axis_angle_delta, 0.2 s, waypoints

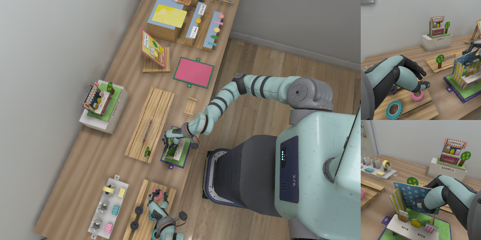R 487 -47 924, 17 55 -82, 97 -22 6, 0, tips 12 31 104, 17 42 106, 4 44 104. L 478 144 963, -10 -64 -76, -99 15 0, 15, tips 13 -26 105, 18 -53 106, 3 -53 106. Base. Camera 415 85 1809, 4 -28 -96, -99 -15 0

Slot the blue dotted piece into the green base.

right position: 0.0 -0.4 0.3; rotation: -0.37 0.53 -0.76 0.1; thumb: -0.1 0.4 -0.1; index: 0.0 0.0 -0.1; middle: 0.0 -0.1 -0.1
left position: 0.0 0.0 0.0; gripper: 1.4; thumb: 0.0 0.0 0.0; index: 0.0 0.0 0.0; middle: 0.0 0.0 0.0
base: 0.0 0.0 0.0
